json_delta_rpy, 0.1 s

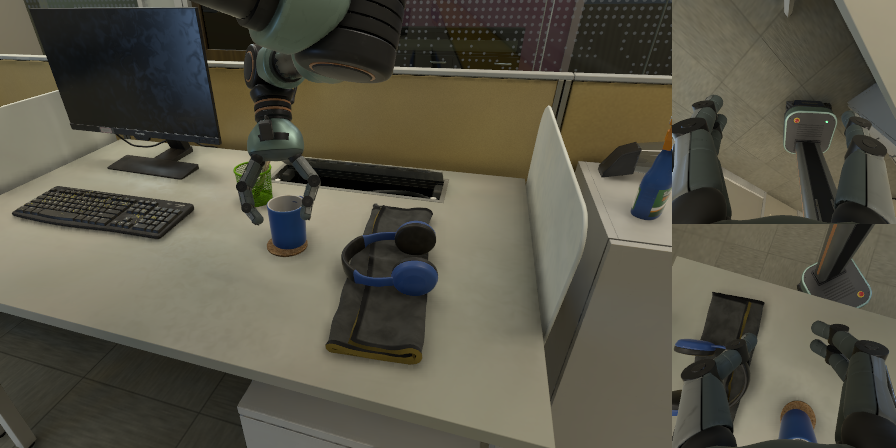R 253 -506 940, -51 20 -83, 40 91 -3, 60, tips 0 -39 145, 12 38 147, -12 38 147. L 544 237 892, 0 0 -100, 0 -100 0, 126, tips 0 75 145, 12 -74 147, -12 -74 147. Camera -318 -329 1272, 77 -37 -52, -45 -89 -3

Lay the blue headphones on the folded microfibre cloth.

{"done": true}
